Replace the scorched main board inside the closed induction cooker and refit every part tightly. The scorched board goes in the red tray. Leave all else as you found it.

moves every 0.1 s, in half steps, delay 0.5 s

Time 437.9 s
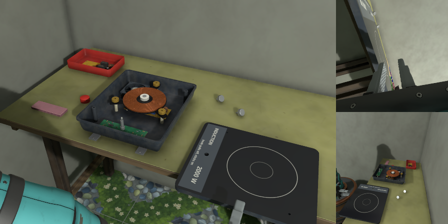C537 R543654364540487591495401488026

R497498501
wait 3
R496518500498500499500
R493536501
R496546509499500497500
R502540522
R511520537
R517506550
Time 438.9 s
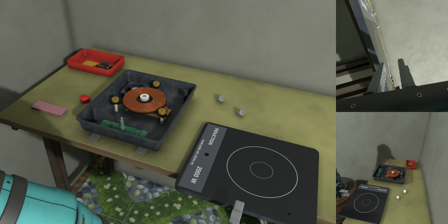C537 R542654365539487591496401488026

R520492553
R518490552
R515492543
R511492532
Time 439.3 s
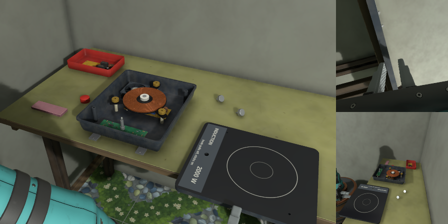C537 R543661367539488591495401489026

R506494517
R501496507500502500500
hold
hold
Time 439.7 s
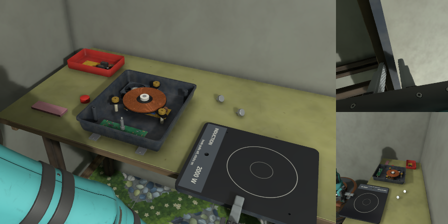C537 R546661376539488591495401489026

hold
R496498500500500500474
hold
hold
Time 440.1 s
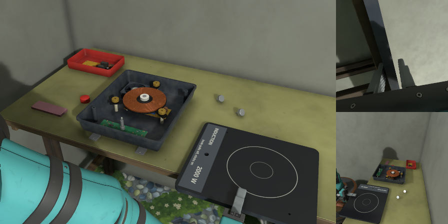C537 R548661379539488591495401489026

R498500499
R498500499
R498498499501500498500
R498492499
